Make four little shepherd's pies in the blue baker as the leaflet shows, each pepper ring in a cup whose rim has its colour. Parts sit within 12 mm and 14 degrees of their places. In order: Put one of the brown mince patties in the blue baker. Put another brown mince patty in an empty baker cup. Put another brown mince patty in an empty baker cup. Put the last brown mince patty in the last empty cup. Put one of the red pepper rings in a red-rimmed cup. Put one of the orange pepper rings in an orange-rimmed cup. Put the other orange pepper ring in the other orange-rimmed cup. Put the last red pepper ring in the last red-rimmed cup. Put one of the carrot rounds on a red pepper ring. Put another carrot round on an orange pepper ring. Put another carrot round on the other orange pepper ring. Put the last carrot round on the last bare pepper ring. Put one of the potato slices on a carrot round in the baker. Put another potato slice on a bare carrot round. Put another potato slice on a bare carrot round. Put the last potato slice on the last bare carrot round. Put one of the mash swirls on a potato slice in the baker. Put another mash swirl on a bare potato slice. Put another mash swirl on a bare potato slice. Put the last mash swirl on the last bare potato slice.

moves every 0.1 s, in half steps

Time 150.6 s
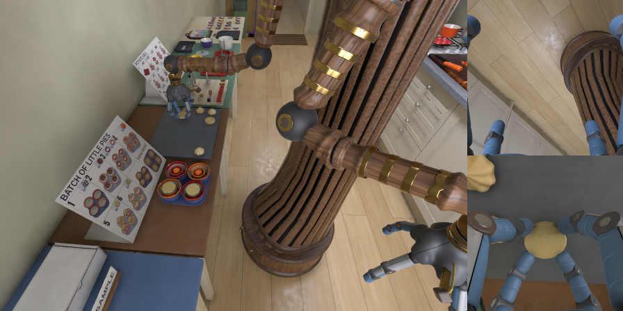C546 R422690521500600500428500430051t500465678i536500678m500535678r465500678e523604499 L603653298500600500400500491195t500610679i610500679m500390679r390500679e537596377

R526460424
R531482407
R534496398
R533502396
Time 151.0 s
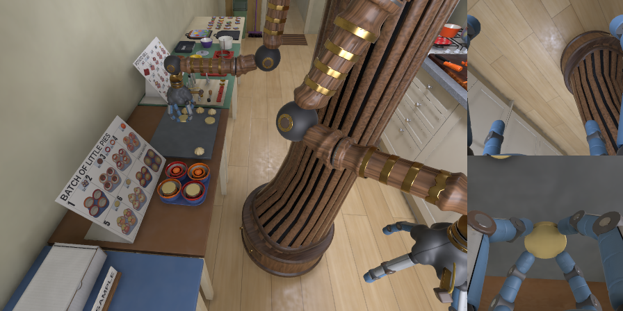C546 R428685501500600500428500430051t500465678i536500678m500535678r465500678e532605497 L604653298500600500400500491195t500610679i610500679m500390679r390500679e537596377

R534502398
R534500400
R534500398
R534500398
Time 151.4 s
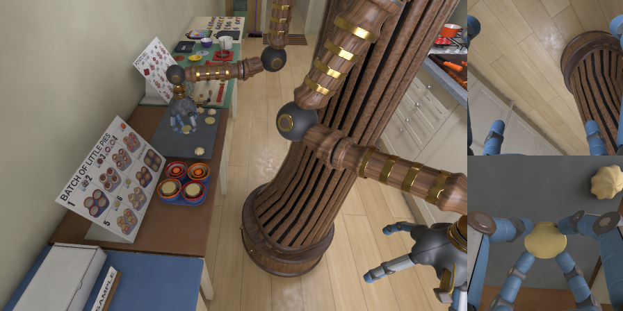C546 R435685478500600501428500430051t500465678i536500678m500535678r465500678e538605495 L604653298500600500400500491195t500610679i610500679m500390679r390500679e537596377

R534500400
R532500400
R532500400
R532500400
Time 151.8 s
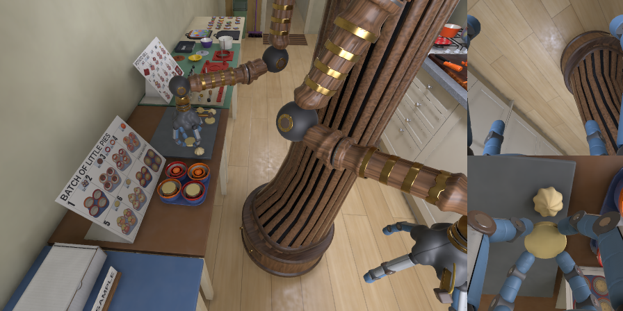C546 R442685456500600501428500430051t500465678i536500678m500535678r465500678e539605494 L604653298500600500400500491195t500610679i610500679m500390679r390500679e537596377

R534500400
R534500400
R533500404
R530500409
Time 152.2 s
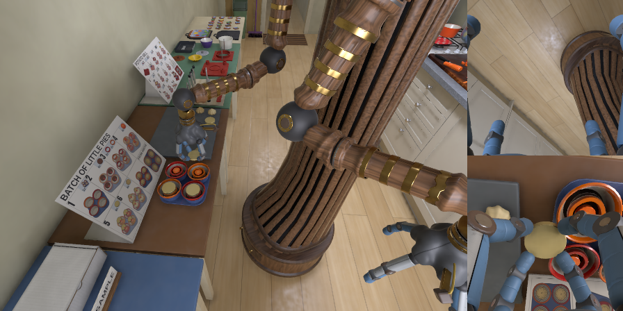C546 R450686433500600501428500430051t500465678i536500678m500535678r465500678e535605492 L604653298500600500400500491195t500610679i610500679m500390679r390500679e537596377

R524498424
R520498443
R514498465
hold
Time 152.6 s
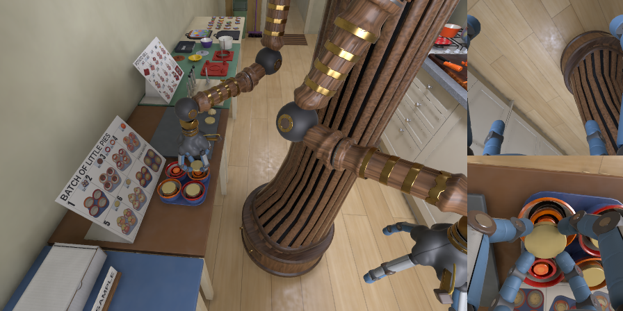C546 R454686419500600501428500430051t500465678i536500678m500535678r465500678e531604489 L604653298500600500400500491195t500610679i610500679m500390679r390500679e537596377

R502500500
hold
hold
hold
hold
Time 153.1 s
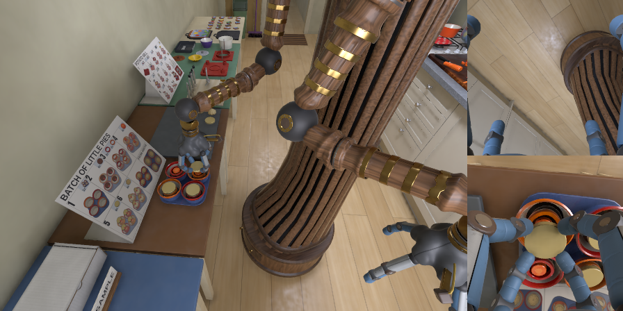C546 R454686419500600500428500430051t500465678i536500678m500535678r465500678e531604489 L604653298500600500400500491195t500610679i610500679m500390679r390500679e537596377

R501498504
hold
R501498504
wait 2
R500522502
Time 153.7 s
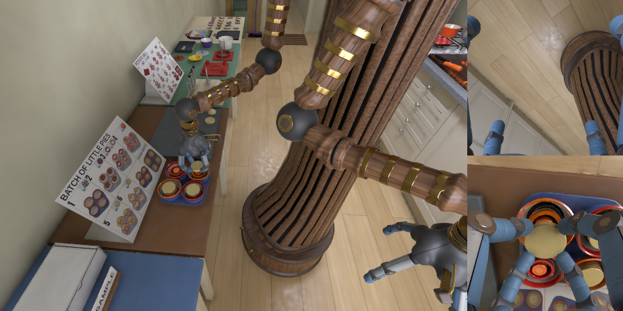C546 R454686419500600500428500430051t500465678i536500678m500535678r465500678e531604489 L604653298500600500400500491195t500610679i610500679m500390679r390500679e537596377

R500540502
R502536502m501494498
R502520502
R500508502
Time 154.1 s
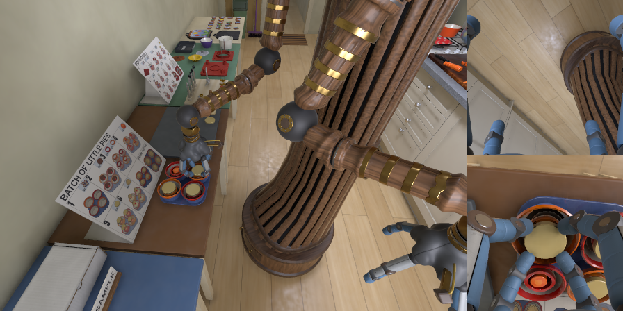C546 R454693419500600500428500430051t500465678i536500678m500535678r465500678e530604488 L604653298500600500400500491195t500610679i610500679m500390679r390500679e537596377

hold
hold
R503500504
hold
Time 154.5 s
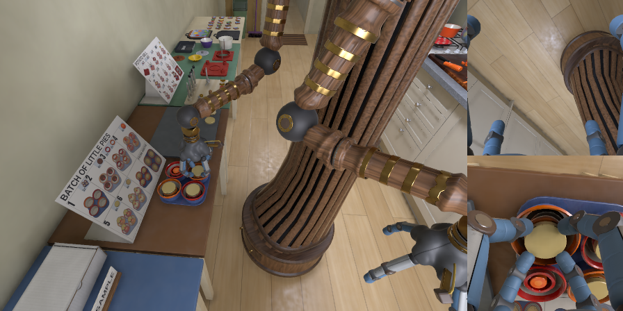C546 R454694419500600500428500430051t500465678i536500678m500535678r465500678e530604488 L604653298500600500400500491195t500610679i610500679m500390679r390500679e537596377

hold
R500496502t500502499i497500499m501497499r503500499
R500494502t500501500i499500500m500499500r501500500
R500494502t500499500i501500500m500501500r499500500
R502492502t500498500i502500500m500502500r498500500
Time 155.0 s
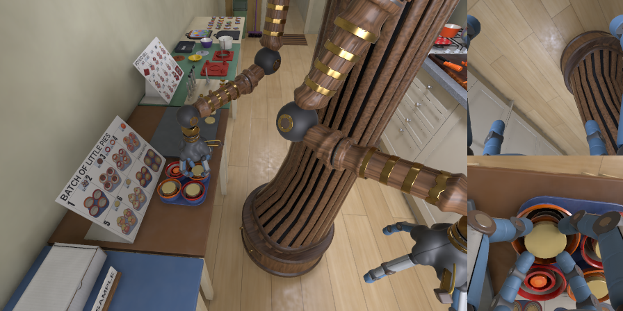C546 R454693419500600500428500430052t500464679i537500679m500536679r464500678e530604488 L604653298500600500400500491195t500610679i610500679m500390679r390500679e537596377

R502486502t500497500i502500500m500502500r497500500
R501480506t500497500i503500500m500503500r497500500
R501472516t500493500i506500500m500506500r494500500
R502468530i506500500m500506500r494500500
